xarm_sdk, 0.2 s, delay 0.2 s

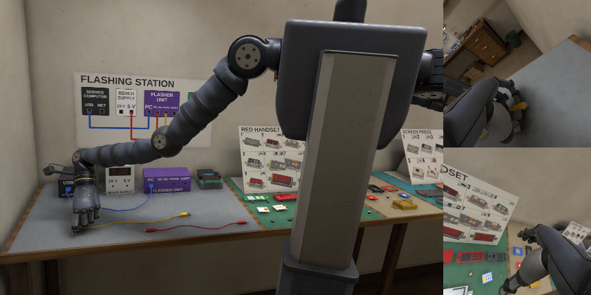R 492 -129 1115, 0 0 -100, 100 0 0, 96, tips 15 -12 123, 21 106 124, 4 106 125, -13 107 122, -28 104 102. L -5 685 799, 0 0 -100, 83 55 0, 1, tips 17 -35 106, 24 -57 108, 6 -44 63, -10 -42 56, -22 -42 51. Base. Camera -783 142 1341, 95 15 -27, 18 -98 8
right.set_servo_cartesian([492.1, -128.9, 1115.5, -179.8, 0.0, 89.9])
right.set_gripper_position(850)
right.move_thumb(15.0, -12.0, 123.1)
right.move_index(21.1, 105.6, 124.2)
right.move_middle(4.0, 106.3, 125.3)
right.move_ring(-12.5, 106.7, 121.6)
right.move_little(-28.2, 104.4, 102.2)
left.set_servo_cartesian([-5.3, 684.6, 798.7, -179.9, -0.2, 123.5])
left.set_gripper_position(10)
left.move_thumb(17.0, -34.6, 106.2)
left.move_index(23.9, -57.1, 107.8)
left.move_middle(6.2, -44.5, 63.4)
left.move_ring(-10.0, -42.3, 56.2)
left.move_little(-21.9, -42.0, 50.9)
base.move(0.0, 0.0, 0.0)

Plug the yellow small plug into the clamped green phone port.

right.set_servo_cartesian([492.0, -129.3, 1115.5, -179.8, 0.0, 89.9])
left.set_servo_cartesian([-5.4, 684.4, 812.9, -179.9, -0.1, 123.5])
left.set_gripper_position(0)
left.move_thumb(19.6, -48.4, 99.0)
left.move_index(20.7, -44.7, 99.6)
left.move_middle(6.2, -44.5, 63.7)
left.move_ring(-10.1, -42.8, 55.8)
left.move_little(-21.6, -42.0, 50.7)
